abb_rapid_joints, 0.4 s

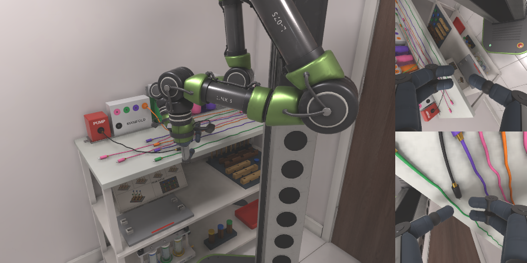R joints 14 -14 99 21 -109 73, 287 -275 52, -23 -24 -94, 21 -96 19, 22, tips 0 -20 129, 12 19 130, -12 19 130. L joints -21 -42 140 0 -100 -79, 171 92 208, -13 -62 -77, 11 76 -64, 21, tips 0 20 130, 12 -18 131, -12 -18 131. Torso joints 816. Base. Camera 70 847 591, 11 -91 -40, -99 -10 -4
T_ROB_R: MoveAbsJ [14.4,-14.3,99.0,21.4,-109.2,73.0], vmax, fine, tool0;
T_ROB_R: g_MoveTo 21.5;
T_ROB_R: Set_thumb [0.0,-19.5,129.2];
T_ROB_R: Set_index [11.5,19.1,130.3];
T_ROB_R: Set_middle [-11.5,19.0,130.4];
T_ROB_L: MoveAbsJ [-21.1,-42.1,140.2,0.1,-100.1,-78.6], vmax, fine, tool0;
T_ROB_L: g_MoveTo 21.2;
T_ROB_L: Set_thumb [0.0,19.9,129.7];
T_ROB_L: Set_index [11.5,-18.3,130.7];
T_ROB_L: Set_middle [-11.5,-18.3,130.7];
Set_torso [816.1];
Set_base [0.0,0.0,0.0];

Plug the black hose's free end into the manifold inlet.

T_ROB_R: MoveAbsJ [17.9,-12.5,95.7,24.0,-111.5,69.5], vmax, fine, tool0;
T_ROB_R: g_MoveTo 21.2;
T_ROB_R: Set_thumb [0.0,-20.3,128.9];
T_ROB_R: Set_index [11.5,19.8,130.2];
T_ROB_R: Set_middle [-11.5,19.3,130.3];
T_ROB_L: g_MoveTo 21.1;
T_ROB_L: Set_thumb [0.0,20.2,129.8];
T_ROB_L: Set_index [11.5,-18.2,130.8];
T_ROB_L: Set_middle [-11.5,-18.2,130.8];
